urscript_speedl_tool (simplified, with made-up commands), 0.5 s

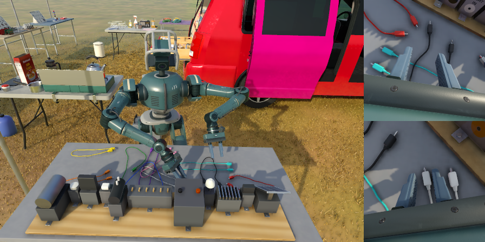R 22 859 830, 56 77 -30, -47 1 -88, 27. L 208 778 920, 15 77 -62, -97 0 -24, 42. Base. Camera 894, 1 52 85, 100 -2 0

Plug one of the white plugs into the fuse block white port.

right: speedl(in_tool([-0.028, 0.001, 0.033, 0.02, -0.01, -0.02]), a=5)
right: rq_move(193)
left: speedl(in_tool([0.000, 0.000, 0.000, 0.00, 0.00, 0.00]), a=5)
left: rq_move(158)
set_base([0.000, 0.000, 0.000])
